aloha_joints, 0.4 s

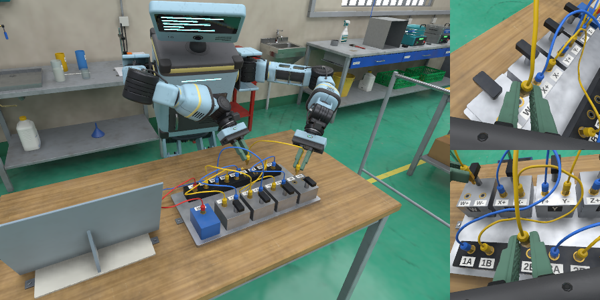R joints 128 7 -112 116 -139 71 105, 480 75 128, 71 28 -65, 37 -93 0, 14. L joints 115 60 -100 100 -74 34 -21, 595 229 132, 46 -60 -66, -79 -62 1, 14. Torso joints 432. Base. Camera 1273 -325 696, -79 32 -52, 34 94 4
[2.013, 1.048, -1.745, 1.747, -1.291, 0.601, -0.372, 0.13, 2.232, 0.114, -1.953, 2.032, -2.430, 1.233, 1.837, 0.13, 0.432, 0.000, 0.000, 0.000]

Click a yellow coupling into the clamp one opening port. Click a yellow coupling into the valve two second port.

[1.946, 1.047, -1.731, 1.735, -1.290, 0.554, -0.425, 0.00, 2.146, 0.099, -1.993, 2.012, -2.533, 1.253, 1.915, 0.00, 0.433, 0.000, 0.000, 0.000]
